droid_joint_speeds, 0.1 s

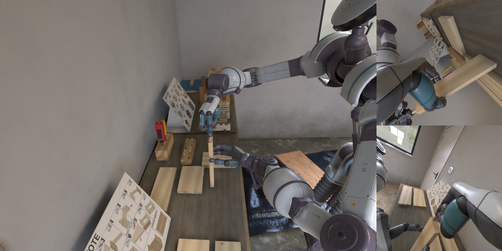R joints 73 41 -61 117 74 -50 7, 601 64 1138, 5 34 -94, 44 83 33, 0, tips 30 54 100, 26 60 154, 8 55 93. L joints 55 54 -86 126 -56 -40 14, 589 55 1006, 100 0 2, 0 100 4, 48, tips 20 -22 153, 29 -91 155, 5 -91 154. Torso joints 545. Base. Camera 535 980 1704, 15 -86 -49, -99 -12 -9

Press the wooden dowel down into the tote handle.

[-0.04, 0.00, -0.01, -0.01, -0.02, 0.03, -0.02, 1.00, 0.000, 0.000, 0.000, 0.000, 0.000, 0.000, 0.000, 0.000, 0.000, 0.00, 0.00, 0.00, 0.00, 0.00, 0.00, 0.00, 0.72, 0.000, 0.000, 0.000, 0.000, 0.000, 0.000, 0.000, 0.000, 0.000, 0.000, 0.000, 0.000, 0.00]
